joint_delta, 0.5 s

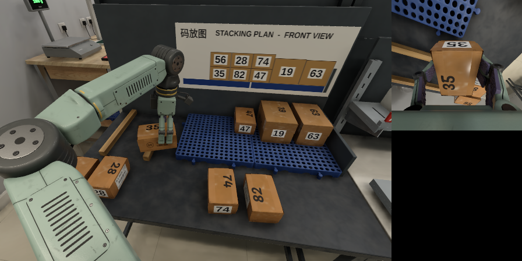R joints -53 106 83 88 79 104 44, 759 95 950, -3 14 -99, -99 -17 0, 82. Torso joints 610. Base. Head -1 38. Camera 243 -2 1353, 79 -2 -61, -2 -100 0

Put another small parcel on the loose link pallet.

R604475506402564458961497 B500500500 E499500
